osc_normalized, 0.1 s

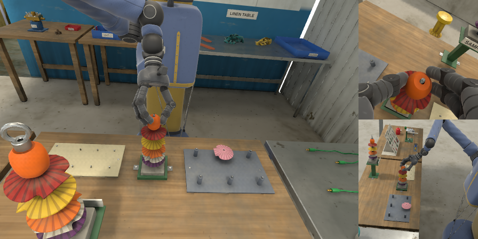R 827 -39 254, 71 9 -69, 34 -91 24, 31, tips 0 -28 176, 15 22 177, -15 29 178. Base. Camera 1361 -14 655, -80 8 -60, 4 100 9

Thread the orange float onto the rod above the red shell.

[0.000, 0.000, 0.000, 0.000, 0.000, 0.000, 0.78, 0.000, -0.013, 0.000, 0.000, 0.000, 0.000, 0.000, 0.031, 0.006, 0.000, 0.000, 0.000]
